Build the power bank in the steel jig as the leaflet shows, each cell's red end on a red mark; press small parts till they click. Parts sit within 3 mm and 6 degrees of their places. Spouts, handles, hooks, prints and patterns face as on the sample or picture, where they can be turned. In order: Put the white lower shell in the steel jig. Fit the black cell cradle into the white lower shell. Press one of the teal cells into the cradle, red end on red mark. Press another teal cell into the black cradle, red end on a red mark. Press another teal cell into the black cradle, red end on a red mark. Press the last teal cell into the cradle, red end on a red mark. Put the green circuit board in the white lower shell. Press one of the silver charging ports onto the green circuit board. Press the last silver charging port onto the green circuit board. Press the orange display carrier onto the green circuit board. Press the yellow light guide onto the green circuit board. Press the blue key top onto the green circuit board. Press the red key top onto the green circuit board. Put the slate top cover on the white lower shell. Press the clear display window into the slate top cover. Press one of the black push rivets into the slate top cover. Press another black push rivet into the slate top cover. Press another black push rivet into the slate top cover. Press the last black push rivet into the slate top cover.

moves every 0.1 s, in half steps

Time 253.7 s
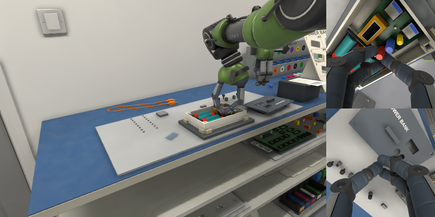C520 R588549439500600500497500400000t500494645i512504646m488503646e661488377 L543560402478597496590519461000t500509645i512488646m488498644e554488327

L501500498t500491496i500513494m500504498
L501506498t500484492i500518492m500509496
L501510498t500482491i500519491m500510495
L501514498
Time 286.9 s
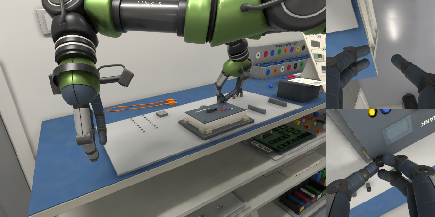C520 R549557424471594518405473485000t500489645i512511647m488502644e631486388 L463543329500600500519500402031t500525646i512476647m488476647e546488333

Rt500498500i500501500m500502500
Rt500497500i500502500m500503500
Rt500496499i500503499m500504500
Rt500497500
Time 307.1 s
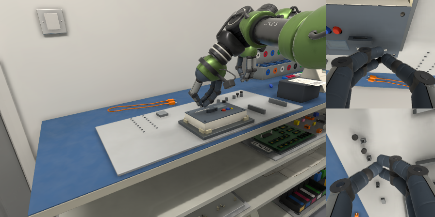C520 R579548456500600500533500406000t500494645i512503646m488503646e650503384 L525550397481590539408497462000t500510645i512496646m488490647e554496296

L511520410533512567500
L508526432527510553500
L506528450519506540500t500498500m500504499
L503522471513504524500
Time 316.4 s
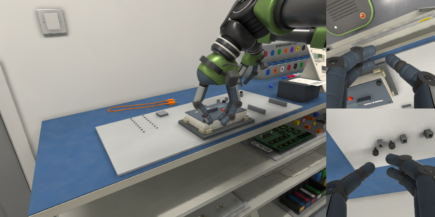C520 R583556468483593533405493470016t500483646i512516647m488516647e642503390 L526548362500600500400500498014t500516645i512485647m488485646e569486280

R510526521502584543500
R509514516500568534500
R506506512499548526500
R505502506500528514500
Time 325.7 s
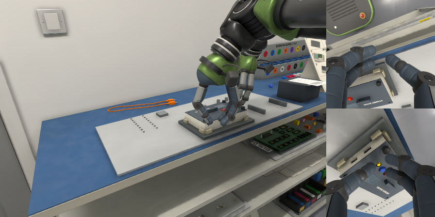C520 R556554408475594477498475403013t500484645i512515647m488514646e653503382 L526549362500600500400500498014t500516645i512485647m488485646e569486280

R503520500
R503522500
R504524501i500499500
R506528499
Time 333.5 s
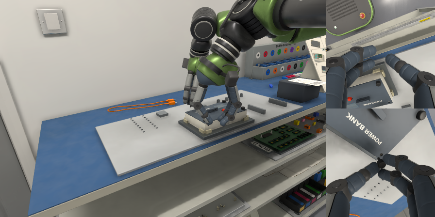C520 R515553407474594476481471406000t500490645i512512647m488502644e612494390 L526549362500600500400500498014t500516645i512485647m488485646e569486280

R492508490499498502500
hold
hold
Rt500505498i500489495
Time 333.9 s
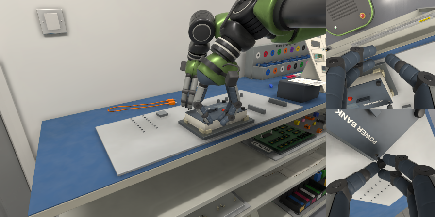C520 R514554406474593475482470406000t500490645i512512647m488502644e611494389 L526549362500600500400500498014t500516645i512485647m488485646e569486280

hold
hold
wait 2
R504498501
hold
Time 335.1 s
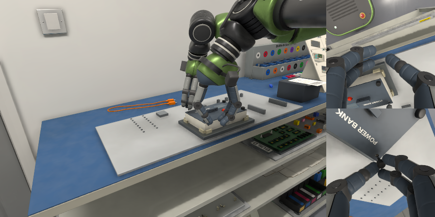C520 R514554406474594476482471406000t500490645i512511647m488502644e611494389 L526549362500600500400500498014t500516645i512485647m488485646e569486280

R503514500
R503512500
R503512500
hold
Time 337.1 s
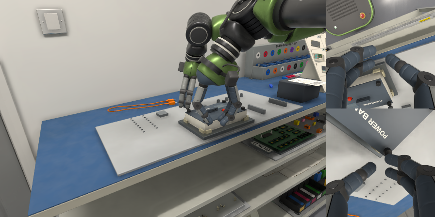C520 R513555410474594478481472406012t500485646i512515647m488514646e609493390 L526549362500600500400500498014t500516645i512485647m488485646e569486280

R506520499
R506526499
R506532499
R506534499
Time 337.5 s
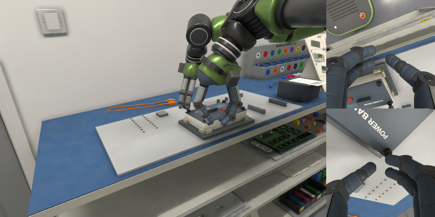C520 R512556410473594477481472406013t500485646i512515645m488514646e608492391 L527549361499600500400499498014t500516645i512485647m488485646e569486280

R508534499
Ri500499503
hold
Ri500498505
hold
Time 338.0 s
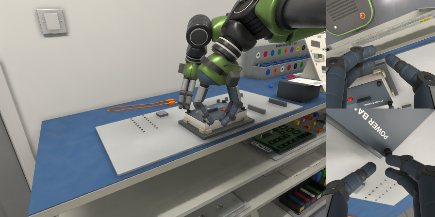C520 R512556410473593476481471406013t500485646i512516644m488514646e608492391 L527549361499600500400499498014t500516645i512485647m488485646e569486280

hold
R507520497i500498505
R507508497
R508490499
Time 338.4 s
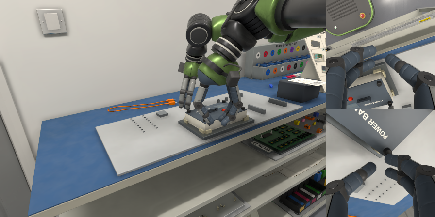C520 R513556410474594476481471406012t500485646i512514647m488514646e608492391 L526549361499600500400499498014t500516645i512485647m488485646e569486280

R512470501505500496500t500496500i500503503m500505500
R526450508509500494500t500488500i500514502m500513500
R542434517512500489500t500484500i500517499m500516500
R569438531518500481500i500513497
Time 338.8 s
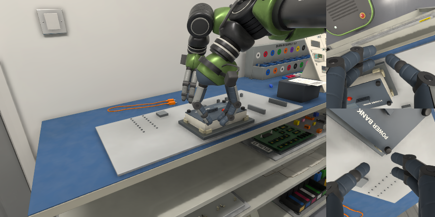C520 R517548412478596481480476405037t500472646i512526649m488526646e610494390 L526549362500600500400500498014t500516645i512485647m488485646e569486280

R588450542524500473500 L504498498500500500500
R597464546526500470500 L503500500
R594472546526500470500
R577480537522500476500
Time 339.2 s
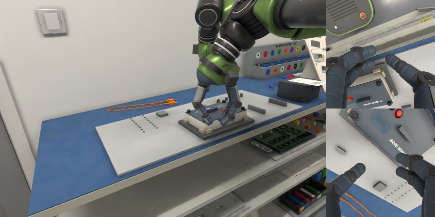C520 R532542419494600495478493403045t500468646i512531647m488530646e615496390 L526549362500600500400500498014t500516645i512485647m488485646e569486280

R555486526515500481500
R532492513
hold
hold
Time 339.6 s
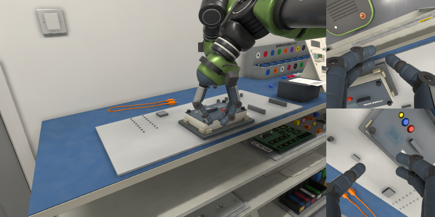C520 R537541422500600500478499403046t500468646i512531647m488530646e618497389 L526549362500600500400500498014t500516645i512485647m488485646e569486280

hold
hold
hold
hold
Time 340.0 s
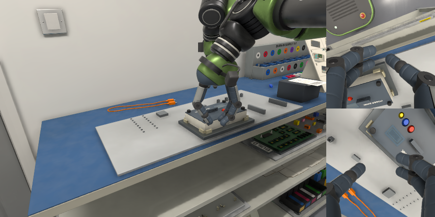C520 R537541422500600500477500403046t500468646i512531647m488530646e618497389 L526549362500600500400500498014t500516645i512485647m488485646e569486280

hold
hold
hold
hold
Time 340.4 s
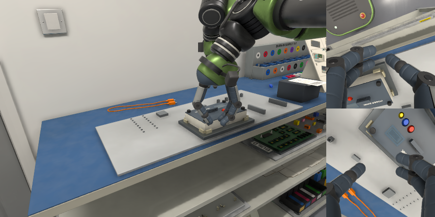C520 R537541422500600500477500403046t500468646i512531647m488530646e618497389 L526549362500600500400500498014t500516645i512485647m488485646e569486280

done
